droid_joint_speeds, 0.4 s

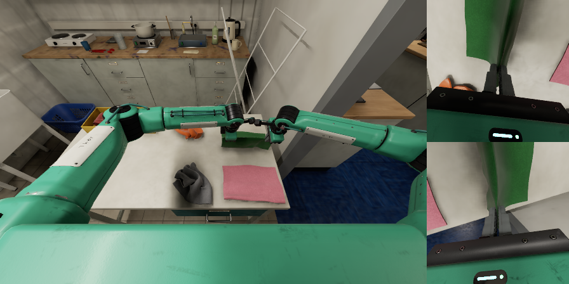R joints 75 55 -92 109 -119 70 -31, 595 -278 954, 30 0 -95, 95 1 30, 4. L joints 76 7 -93 87 60 -81 -8, 604 -80 953, 29 -1 -96, -96 0 -29, 6. Torso joints 732. Base. Head 0 52. Camera 132 -2 1517, 62 0 -79, 0 -100 0

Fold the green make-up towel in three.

[-0.09, 0.08, -0.04, 0.16, -0.22, -0.06, 0.16, 1.00, -0.02, 0.00, -0.12, 0.15, -0.14, 0.01, 0.22, 0.93, -0.001, 0.000, 0.000, 0.000, 0.00, 0.00]
